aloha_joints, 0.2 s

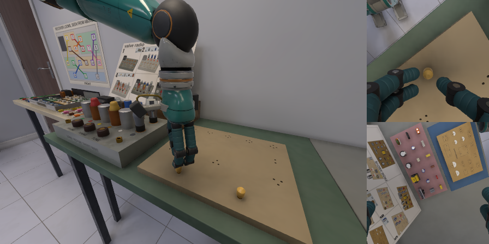R joints -26 111 70 116 -58 105 132, 297 -365 334, 0 1 -100, 0 100 1, 126, tips 0 -75 146, 12 74 147, -12 74 147. L joints 84 85 -87 136 -100 69 140, 324 263 50, 1 0 -100, 36 93 0, 21, tips 0 19 146, 12 -18 147, -12 -19 146. Torso joints 466. Base. Head 49 23. Camera 169 69 235, 61 69 -39, 75 -66 0
[1.462, 1.479, -1.524, 2.368, -1.746, 1.201, 2.450, 0.16, 0.000, 0.019, 0.146, 0.012, -0.018, 0.147, -0.012, -0.019, 0.146, -0.461, 1.936, 1.219, 2.022, -1.014, 1.841, 2.305, 1.00, 0.000, -0.075, 0.146, 0.012, 0.074, 0.147, -0.012, 0.074, 0.147, 0.466, 0.000, 0.000, 0.000, 0.849, 0.400]

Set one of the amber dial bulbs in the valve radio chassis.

[1.444, 1.473, -1.531, 2.354, -1.765, 1.188, 2.444, 0.16, 0.000, 0.019, 0.146, 0.012, -0.019, 0.147, -0.012, -0.018, 0.147, -0.462, 1.936, 1.219, 2.022, -1.014, 1.841, 2.305, 1.00, 0.000, -0.075, 0.146, 0.012, 0.074, 0.147, -0.012, 0.074, 0.147, 0.466, 0.000, 0.000, 0.000, 0.849, 0.400]
